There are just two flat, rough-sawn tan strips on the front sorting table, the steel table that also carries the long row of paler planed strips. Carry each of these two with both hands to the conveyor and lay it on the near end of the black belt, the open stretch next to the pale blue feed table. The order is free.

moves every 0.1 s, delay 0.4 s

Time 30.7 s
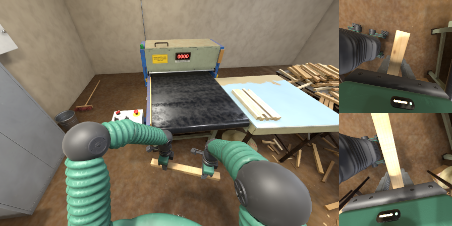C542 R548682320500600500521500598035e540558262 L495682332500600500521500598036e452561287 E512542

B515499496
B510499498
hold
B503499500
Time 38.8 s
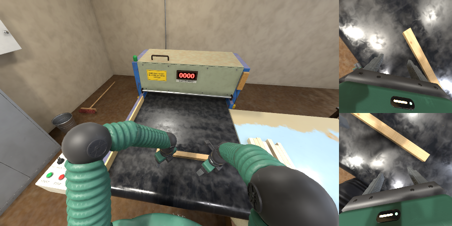C542 R550679324488598517581500559080e545556260 L492679336489598516581499559080e455559288 E512542

hold
hold
hold
hold
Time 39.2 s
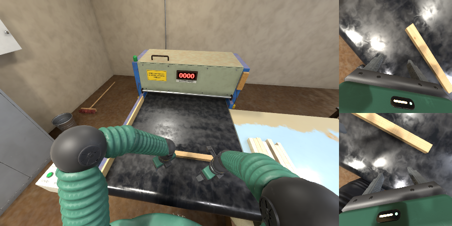C542 R549679319489598518584500554080e545554256 L490679332489598518584499554080e455557284 E512542

L501499499
hold
hold
hold
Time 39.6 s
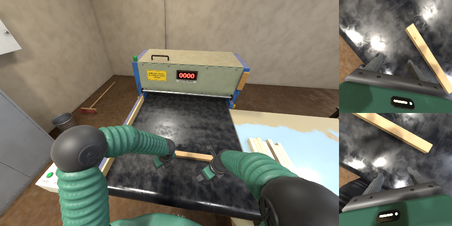C542 R549679319489598518584500554080e545554256 L490679332489598518584500554080e455557284 E512542

B499501500
B494503498
B487507496
B481510494
L497497497500500500500 B475514492
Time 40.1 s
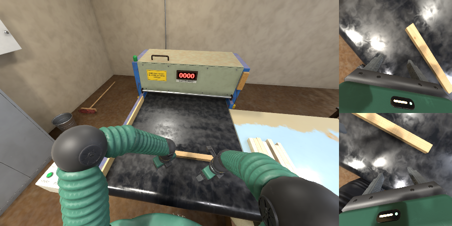C542 R549679319489598518584500554080e545554256 L491679331489598518584500554080e455557284 E512542

L497498498 B468517490
R498498499 B462520488
B458523486
B453525485
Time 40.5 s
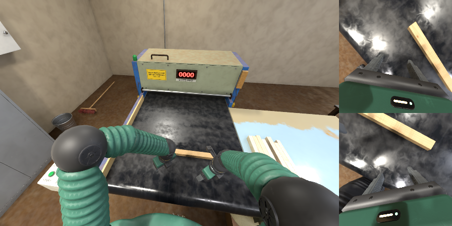C542 R548680318489598517584500554080e543554254 L490679331489598517584500554080e453557282 E512542

B449527484
B446529482
B443531481
B441533481
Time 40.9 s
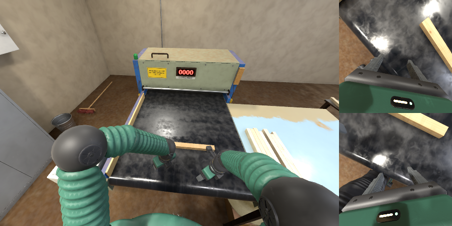C542 R549679319489598518584500554080e544554256 L490679331488598517584500554080e454557284 E512542

B440533481
B439533481
B439533481
B440533481
